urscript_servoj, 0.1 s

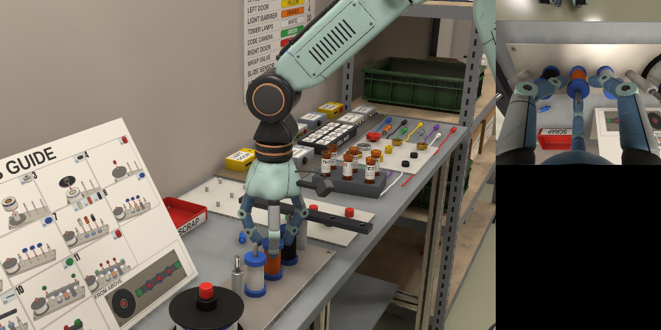R joints -14 7 118 -3 46 -46, 367 92 77, -1 1 -100, 48 88 0, 38, tips 0 -27 146, 23 13 146, -23 13 146. Torso joints 212. Base. Camera -57 858 543, 49 -80 -35, -85 -52 0
servoj([-0.2360, 0.1142, 2.0620, -0.0467, 0.7991, -0.8022])
rq_move(187)
set_thumb([0.000, -0.027, 0.146])
set_index([0.023, 0.013, 0.146])
set_middle([-0.023, 0.013, 0.146])
set_torso([0.212])
set_base([0.000, 0.000, 0.0000])

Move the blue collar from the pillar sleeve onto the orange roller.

rq_move(173)
set_thumb([0.000, -0.030, 0.146])
set_index([0.027, 0.016, 0.146])
set_middle([-0.027, 0.015, 0.146])
set_base([0.000, 0.000, -0.0003])
